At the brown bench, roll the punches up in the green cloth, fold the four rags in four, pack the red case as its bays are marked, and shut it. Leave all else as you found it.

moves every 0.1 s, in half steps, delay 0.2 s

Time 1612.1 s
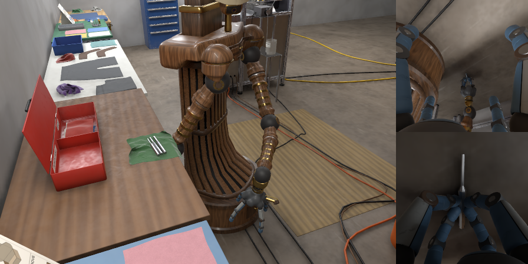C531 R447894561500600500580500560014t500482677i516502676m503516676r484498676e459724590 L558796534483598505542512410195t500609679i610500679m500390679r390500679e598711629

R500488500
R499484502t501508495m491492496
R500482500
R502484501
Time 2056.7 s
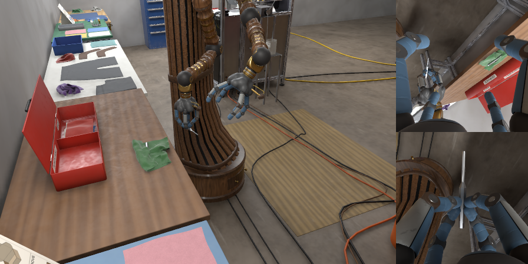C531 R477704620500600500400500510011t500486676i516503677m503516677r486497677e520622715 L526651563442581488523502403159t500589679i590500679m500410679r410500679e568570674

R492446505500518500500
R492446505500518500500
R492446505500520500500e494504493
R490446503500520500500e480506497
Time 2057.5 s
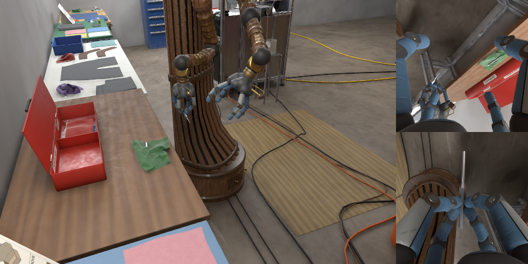C531 R474682621499600499409500541011t500486676i516503677m503516677r486497676e519622715 L526651563442581488523502403159t500589679i590500679m500410679r410500679e568570674

R475462497500512500500
R460478493e470518472
R452488493502502501500e457520473
R450488490500502500500e463518469
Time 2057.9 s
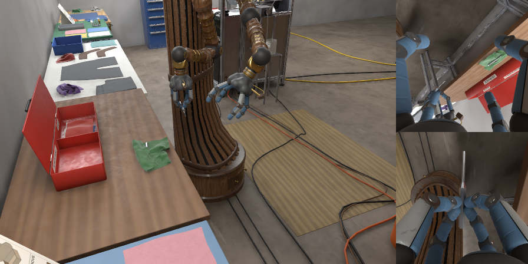C531 R471672620500600499415500552011t500486676i516503677m503516677r486497676e519623711 L526651563442581488523502403159t500589679i590500679m500410679r410500679e568570674

R452488491500502500500
R452488491500502500500
R452486491500502500500
R450488492
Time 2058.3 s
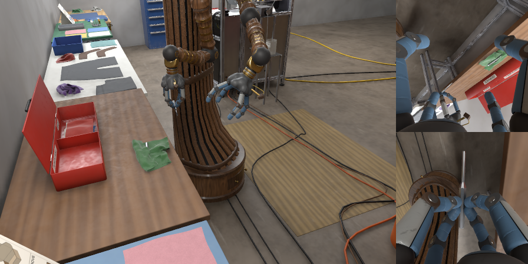C531 R460670618500600500415500553011t500486676i516503677m503516677r486497676e512627705 L525651563442581488523502403159t500589679i590500679m500410679r410500679e568570674

R448492491
R447496489499502502500
R445496488
R447496489
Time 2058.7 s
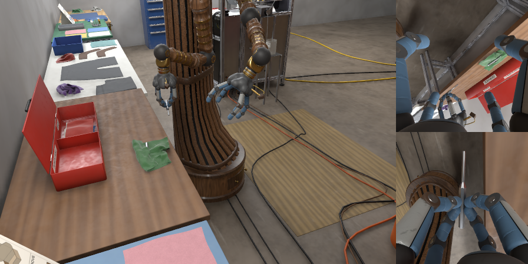C531 R450668616500600500416500554011t500486676i516503677m503516677r486497677e507630696 L526651563442581488523502403159t500589679i590500679m500410679r410500679e568570674

R460498493
R474498497e475504486
R479498499e466502500
R482498497e462500505
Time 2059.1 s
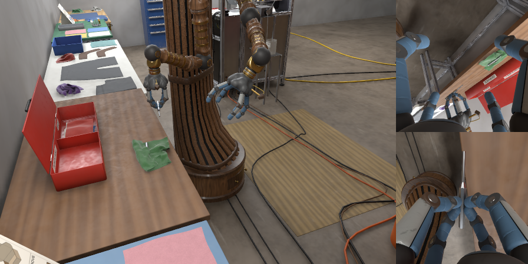C531 R439668613500600500416500555011t500486676i516503677m503516677r486497676e502632688 L525651563442581488523502403159t500589679i590500679m500410679r410500679e568570674

R480498497e464500504
R476498495e465500497
R468498494e463500490
R462496492e461500485
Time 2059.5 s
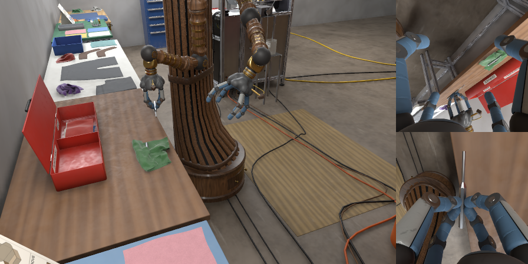C531 R435668612500600500416500555011t500486676i516503677m503516677r486497676e495632689 L526651563442581488523502403159t500589679i590500679m500410679r410500679e568570674

R470496495e471500487
R487498500e488500493
Re496500499
hold
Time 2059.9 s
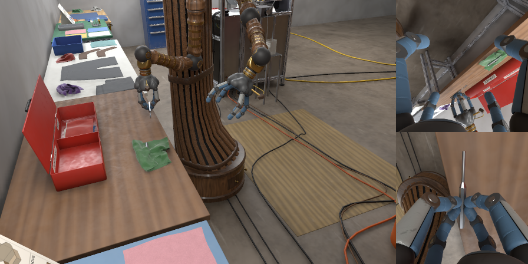C531 R428668610500600500416500555011t500486676i516503677m503516677r486497676e488633688 L525651563442581488523502403159t500589679i590500679m500410679r410500679e568570674

hold
B504496501
B513488502
B524477504
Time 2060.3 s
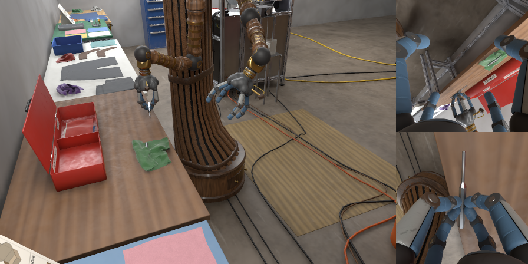C531 R428668610499600500416500555011t500486676i516503677m503516677r486497676e487632688 L526651563442581488523502403159t500589679i590500679m500410679r410500679e568571674

B533469506
B539463508
B541462508
B538464507
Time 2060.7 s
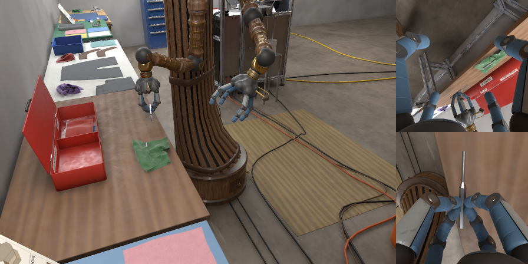C531 R432668598500600499416500554011t500486676i516503677m503516677r486497677e491633675 L530650553443581487525502403159t500589679i590500679m500410679r410500679e572570662

B530471506
B520481504
B510491502
B506494501
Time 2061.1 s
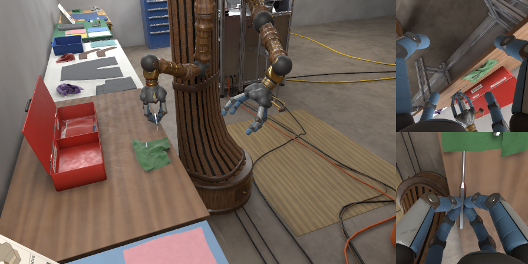C531 R442669572499600500414499552011t500486676i516503677m503516677r486497676e499632654 L542652529443581487526503404159t500589679i590500679m500410679r410500679e580571642

B512488502
B524476503
B534466503
B539460504
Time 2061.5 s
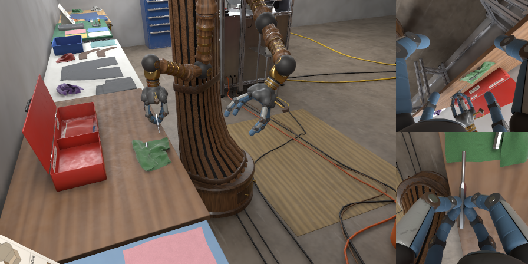C531 R444667569500600499414500552011t500486676i516503677m503516677r486497677e501632648 L544650526443581485527502404159t500589679i590500679m500410679r410500679e583572637

B540459504
B537462504
B531470503
B521479502
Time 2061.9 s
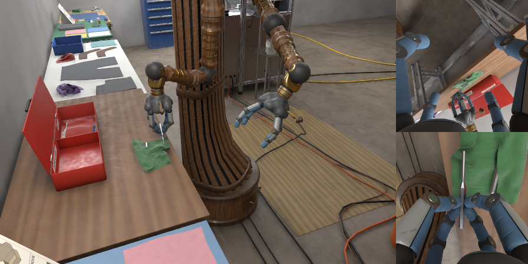C531 R452669543499600500414499550011t500486676i516503677m503516677r486497676e508633625 L553652502443581486528503404159t500589679i590500679m500410679r410500679e589570615

B510490501
hold
hold
hold
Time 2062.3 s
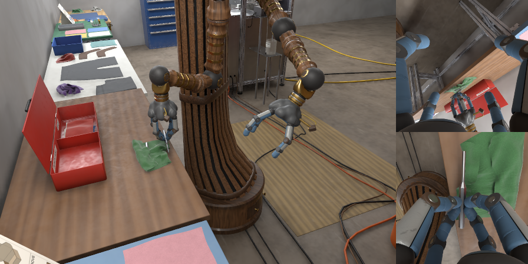C531 R457668530499600500413499550011t500486676i516503677m503516677r486497676e512632613 L558651489443581485529503404159t500589679i590500679m500410679r410500679e595572603

hold
hold
hold
hold
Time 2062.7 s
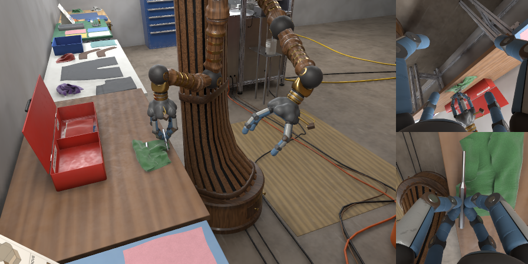C531 R457668532500600500413500550011t500486676i516503677m503516677r486497676e512632613 L557651491443581485529502404159t500589679i590500679m500410679r410500679e594570603

hold
hold
R486504497500498500500
R474512490500494500500
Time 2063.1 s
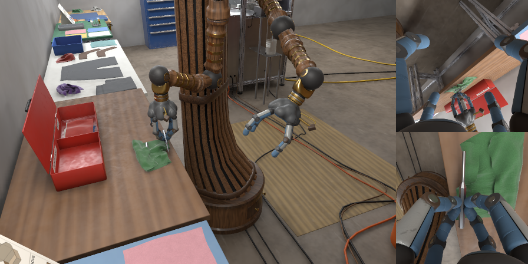C531 R457668531499600500413500550011t500486676i516503677m503516677r486497676e512632612 L558651490443581485529502404159t500589679i590500679m500410679r410500679e594571603

R469514486500494500500
R469514486500494500500
R469512491500494500500
R471512491500494500500
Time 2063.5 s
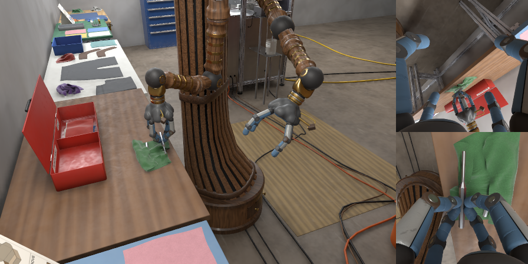C531 R453671529500600500412500547011t500486676i516503677m503516677r486497676e512633608 L558651490443581485529502404159t500589679i590500679m500410679r410500679e594570603

R479516494500496500500
R488518498
R491520501499498502500
R493520502
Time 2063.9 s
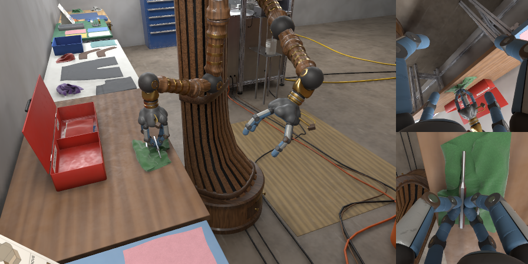C531 R447674526501600500410500543011t500486676i516503677m503516677r486497676e512634601 L558651490443581485529502404159t500589679i590500679m500410679r410500679e594571603

R496514500
R497508501498498499500
R499506502
R499506504
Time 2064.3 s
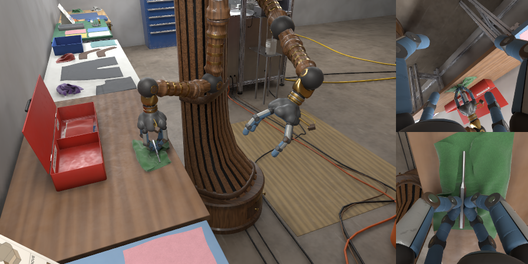C531 R446679526500600500409500542011t500486676i516503677m503516677r486497676e512634601 L558651490443581485529502404159t500589679i590500679m500410679r410500679e594571603

hold
hold
R501498503
hold
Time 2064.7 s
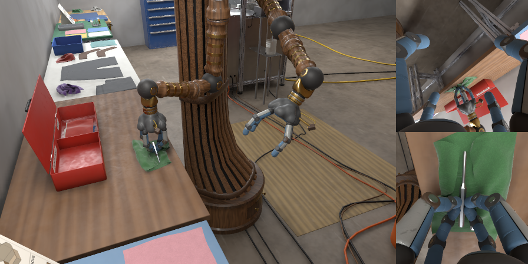C531 R445680526500600500409500542010t500486676i516504677m503516676r486497676e512634602 L558651490443581485529502404159t500589679i590500679m500410679r410500679e594571603

hold
R495500509
R492500516500498500500
hold
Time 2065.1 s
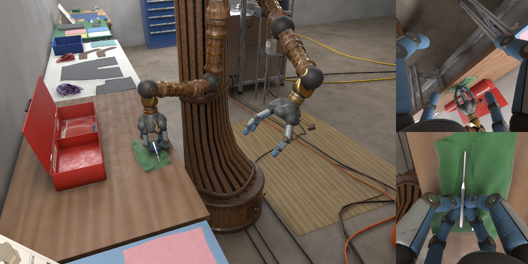C531 R446680526500600500409500542010t500486676i516504677m503516676r486497676e512634602 L558651490443581485529502404159t500589679i590500679m500410679r410500679e594571603

R498500506500498500500
hold
R499498502
hold
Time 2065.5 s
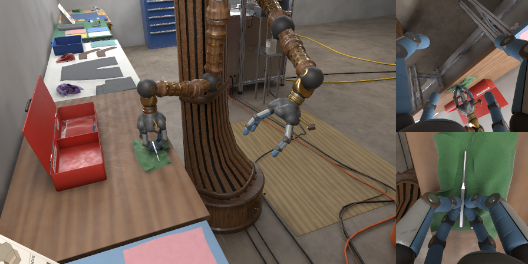C531 R445680527500600500409500540010t500486676i516504677m503516676r486497676e512633603 L558651490443581485529502404159t500589679i590500679m500410679r410500679e594571603

hold
Rt500503498i492496495m497492495r508503495
Rt500497500i499496499m497499499r500503499
Rt500490502i507496502m497507502r492504502
Rt500489503i510497503m497510503r489504503
